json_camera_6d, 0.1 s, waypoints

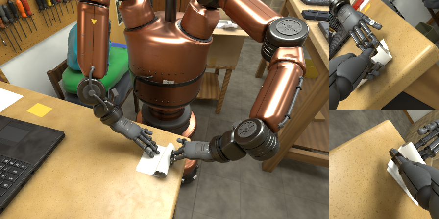R -103 109 633, -9 73 68, 94 29 -19, 23, tips 47 87 62, 21 117 86, 4 129 85, -14 118 86. L 75 149 580, -10 64 76, 97 24 -8, 0, tips 46 -87 63, 17 -88 105, 3 -88 105, -11 -90 102. Camera 1416, 2 -72 -69
{"right": {"position": [-0.103, 0.109, 0.633], "rotation": [0.341, -0.620, 0.706, 0.936, 0.294, -0.194], "gripper": 0.023, "thumb": [0.047, 0.087, 0.062], "index": [0.021, 0.117, 0.086], "middle": [0.004, 0.129, 0.085], "ring": [-0.014, 0.118, 0.086]}, "left": {"position": [0.075, 0.149, 0.580], "rotation": [0.231, -0.729, 0.644, 0.968, 0.240, -0.075], "gripper": 0.000, "thumb": [0.046, -0.087, 0.063], "index": [0.017, -0.088, 0.105], "middle": [0.003, -0.088, 0.105], "ring": [-0.011, -0.090, 0.102]}}

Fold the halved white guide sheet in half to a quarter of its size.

{"right": {"position": [-0.088, 0.116, 0.628], "rotation": [0.294, -0.634, 0.715, 0.951, 0.270, -0.151], "gripper": 0.023, "thumb": [0.046, 0.087, 0.063], "index": [0.022, 0.116, 0.087], "middle": [0.004, 0.128, 0.085], "ring": [-0.014, 0.118, 0.086]}, "left": {"position": [0.075, 0.149, 0.580], "rotation": [0.232, -0.731, 0.642, 0.969, 0.234, -0.083], "gripper": 0.001, "thumb": [0.047, -0.087, 0.064], "index": [0.018, -0.088, 0.105], "middle": [0.003, -0.091, 0.105], "ring": [-0.010, -0.090, 0.102]}}
